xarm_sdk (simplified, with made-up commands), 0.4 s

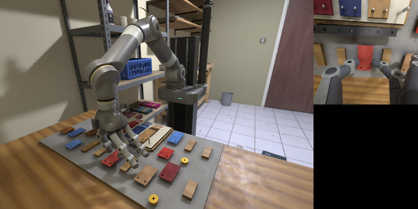R 712 65 56, 0 0 -100, -1 100 0, 35, tips 0 -30 176, 30 123 158, 0 28 178, -30 124 157. Base. Camera 1014 457 408, -79 -51 -35, -53 85 -3
arm.set_servo_cartesian([712.3, 65.3, 55.8, -179.8, 0.1, -179.3])
arm.set_gripper_position(195)
arm.move_thumb(0.0, -30.2, 176.1)
arm.move_index(30.3, 123.3, 158.3)
arm.move_middle(0.0, 28.0, 178.3)
arm.move_ring(-30.3, 124.4, 157.3)
base.move(0.0, 0.0, 0.0)

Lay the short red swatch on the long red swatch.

arm.set_servo_cartesian([712.5, 65.3, 47.6, -179.8, 0.1, -179.3])
arm.set_gripper_position(133)
arm.move_thumb(0.0, -24.2, 176.1)
arm.move_index(30.3, 124.7, 156.8)
arm.move_middle(0.0, 22.0, 178.4)
arm.move_ring(-30.3, 124.7, 157.3)
base.move(0.2, 0.0, 0.0)
